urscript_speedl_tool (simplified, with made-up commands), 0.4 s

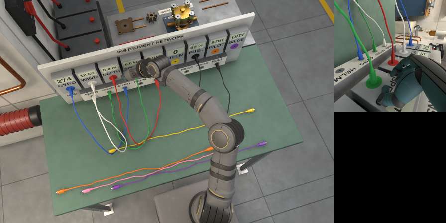R -146 964 554, -10 74 67, -93 17 -34, 13, tips 15 21 91, 14 58 92, 6 36 62. Base. Camera 1181, -1 93 37, 100 1 0

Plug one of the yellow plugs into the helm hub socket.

speedl(in_tool([0.030, -0.078, -0.047, 0.26, -0.21, 0.27]), a=5)
rq_move(189)
set_thumb([-0.002, -0.014, 0.000])
set_index([-0.003, 0.013, 0.000])
set_middle([0.000, 0.000, 0.000])
set_base([0.000, 0.000, 0.000])
